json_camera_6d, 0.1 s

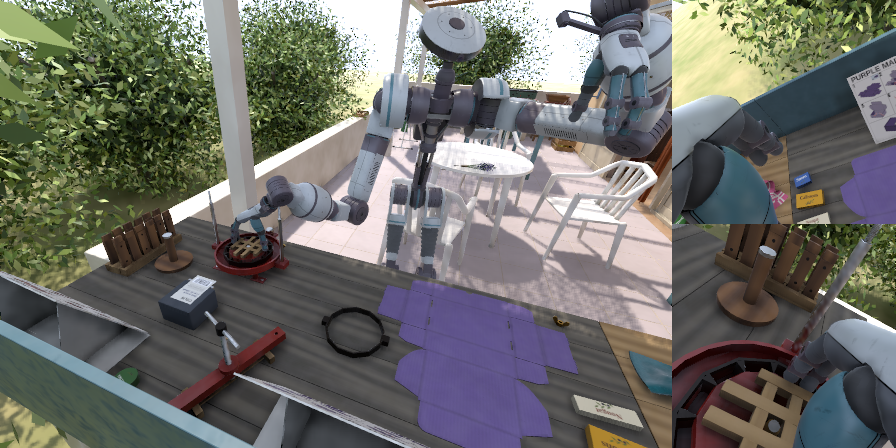R -329 71 1168, -8 91 40, -93 -22 31, 112, tips 21 -9 152, 30 124 154, 6 125 154. L 543 -217 645, -4 87 49, 13 -49 86, 119, tips 21 14 152, 30 -130 154, 6 -130 154. Base. Camera 743, 4 -87 -49
{"right": {"position": [-0.329, 0.071, 1.168], "rotation": [-0.366, 0.342, -0.866, -0.927, -0.216, 0.306], "gripper": 0.112, "thumb": [0.021, -0.009, 0.152], "index": [0.030, 0.124, 0.154], "middle": [0.006, 0.125, 0.154]}, "left": {"position": [0.543, -0.217, 0.645], "rotation": [-0.991, -0.095, 0.095, 0.129, -0.486, 0.864], "gripper": 0.119, "thumb": [0.021, 0.014, 0.152], "index": [0.030, -0.130, 0.154], "middle": [0.006, -0.130, 0.154]}, "base": [0.000, 0.000, 0.000]}

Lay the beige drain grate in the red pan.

{"right": {"position": [-0.329, 0.064, 1.165], "rotation": [-0.366, 0.342, -0.866, -0.927, -0.216, 0.306], "gripper": 0.114, "thumb": [0.021, -0.010, 0.153], "index": [0.030, 0.126, 0.154], "middle": [0.006, 0.127, 0.154]}, "left": {"position": [0.543, -0.218, 0.645], "rotation": [-0.991, -0.095, 0.095, 0.129, -0.486, 0.864], "gripper": 0.119, "thumb": [0.021, 0.014, 0.152], "index": [0.030, -0.130, 0.154], "middle": [0.006, -0.130, 0.154]}, "base": [0.000, 0.000, 0.000]}
